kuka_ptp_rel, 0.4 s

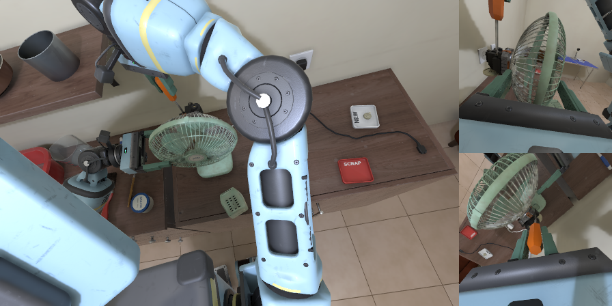R joints 148 17 -111 64 124 -97 80, 565 -137 406, 1 -1 -100, 61 79 0, 25. L joints 68 17 -40 95 -70 58 -53, 479 -63 281, -13 -99 -7, -99 13 0, 93. Torso joints 443. Base. Camera 170 -266 786, 42 6 -91, -26 -95 -18

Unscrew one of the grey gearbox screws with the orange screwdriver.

R: PTP_REL {A1 -2.47, A2 0.87, A3 5.10, A4 0.23, A5 -4.10, A6 -2.12, A7 -45.34}
R: GRIP(0.0)
L: GRIP(92.4)
